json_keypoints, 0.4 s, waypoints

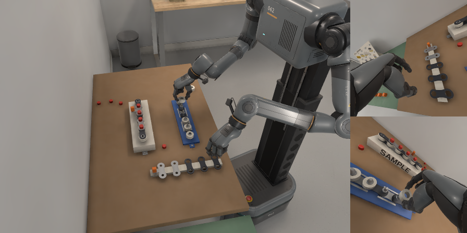R 445 -227 85, -1 -2 -100, 93 -36 0, 16, tips 16 24 123, 26 69 125, 6 45 64, -14 43 57. L 502 201 155, 0 0 -100, -99 -17 0, 27, tips 17 -16 123, 26 -76 125, 6 -44 74, -13 -40 66. Base. Camera 942 764 1012, -30 -66 -69, -90 43 -2
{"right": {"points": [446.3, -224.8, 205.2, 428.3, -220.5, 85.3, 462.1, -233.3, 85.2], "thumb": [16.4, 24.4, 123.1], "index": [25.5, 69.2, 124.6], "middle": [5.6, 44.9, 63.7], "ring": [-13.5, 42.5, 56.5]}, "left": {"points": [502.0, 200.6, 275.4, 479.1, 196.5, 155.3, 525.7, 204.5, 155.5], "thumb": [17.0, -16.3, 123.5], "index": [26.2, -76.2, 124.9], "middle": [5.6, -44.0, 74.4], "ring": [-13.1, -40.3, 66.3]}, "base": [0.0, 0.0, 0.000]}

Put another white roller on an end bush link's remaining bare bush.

{"right": {"points": [449.5, -220.9, 195.8, 438.4, -218.9, 75.9, 458.1, -226.4, 75.8], "thumb": [19.4, 38.6, 120.0], "index": [24.6, 55.3, 120.8], "middle": [5.6, 45.0, 63.7], "ring": [-13.4, 42.6, 56.5]}, "left": {"points": [502.3, 200.2, 275.2, 479.4, 196.2, 155.1, 525.9, 204.2, 155.3], "thumb": [17.2, -15.7, 123.5], "index": [26.7, -76.2, 124.9], "middle": [5.6, -44.1, 74.3], "ring": [-13.3, -39.9, 66.0]}, "base": [-0.1, 0.0, 0.000]}
